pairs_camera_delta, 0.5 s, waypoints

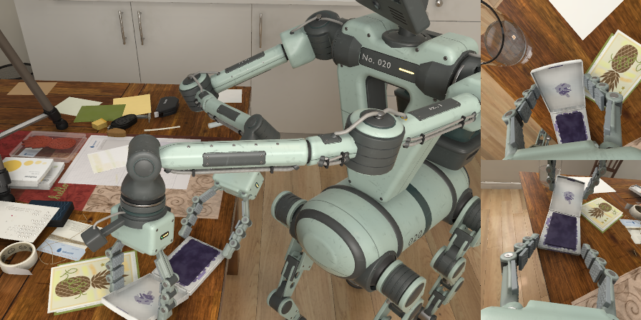R -64 152 873, -44 85 -27, -85 -30 44, 86. L -159 219 736, -11 91 40, -85 -30 44, 88. Camera 628, 0 -83 -55

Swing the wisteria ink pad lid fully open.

R: position x=-2 y=+1 z=-1 rotation rx=+0.0 ry=+0.3 rz=+0.1 grip=-8 | L: position x=+0 y=+18 z=+14 rotation rx=-0.5 ry=+0.5 rz=+0.1 grip=-6
